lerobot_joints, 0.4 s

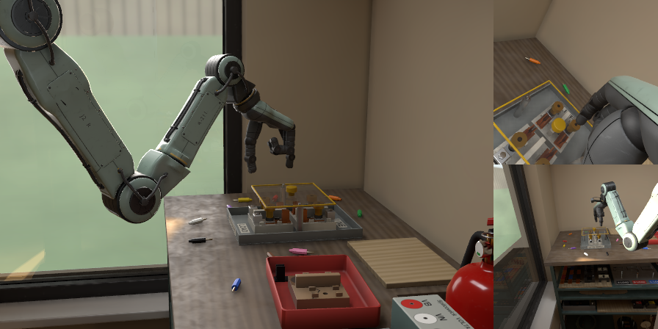R joints -24 23 119 -8 -105 8, 598 219 177, 2 0 -100, 98 19 2, 53, tips 19 7 149, 19 106 150, 7 52 90, -13 49 79. Torso joints 640. Base. Camera 219 -1144 500, 22 95 -22, 97 -23 0
{"j1.pos": -23.8, "j2.pos": 23.2, "j3.pos": 119.4, "j4.pos": -8.0, "j5.pos": -105.0, "j6.pos": 7.8, "grip.pos": 46, "thumb_x.pos": 19.1, "thumb_y.pos": 6.6, "thumb_z.pos": 148.5, "index_x.pos": 19.4, "index_y.pos": 105.6, "index_z.pos": 150.1, "middle_x.pos": 7.4, "middle_y.pos": 52.2, "middle_z.pos": 89.7, "ring_x.pos": -13.3, "ring_y.pos": 48.6, "ring_z.pos": 79.2, "t1.pos": 639.9, "forward.pos": 0.0, "left.pos": 0.0, "turn_left.pos": 0.0}

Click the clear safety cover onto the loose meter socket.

{"j1.pos": -23.7, "j2.pos": 22.5, "j3.pos": 123.6, "j4.pos": -8.1, "j5.pos": -109.5, "j6.pos": 7.2, "grip.pos": 47, "thumb_x.pos": 19.5, "thumb_y.pos": 6.8, "thumb_z.pos": 148.5, "index_x.pos": 19.5, "index_y.pos": 105.4, "index_z.pos": 150.0, "middle_x.pos": 7.9, "middle_y.pos": 52.6, "middle_z.pos": 89.2, "ring_x.pos": -13.3, "ring_y.pos": 48.6, "ring_z.pos": 78.9, "t1.pos": 639.9, "forward.pos": 0.1, "left.pos": 0.0, "turn_left.pos": 0.0}
